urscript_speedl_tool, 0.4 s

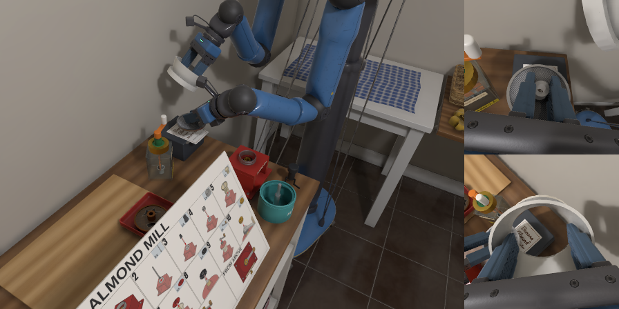R -108 540 995, -57 77 -29, -45 0 89, 70. L -86 627 887, -64 60 47, 60 0 80, 21. Base. Camera 1628, 4 66 75, 100 -6 0

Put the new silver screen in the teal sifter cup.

speedl(in_tool([0.000, 0.000, 0.000, 0.00, 0.00, 0.00]), a=5) # right
rq_move(34) # right
speedl(in_tool([0.000, 0.000, 0.000, 0.00, 0.00, 0.00]), a=5) # left
rq_move(254) # left
set_base([-0.017, 0.016, 0.064])
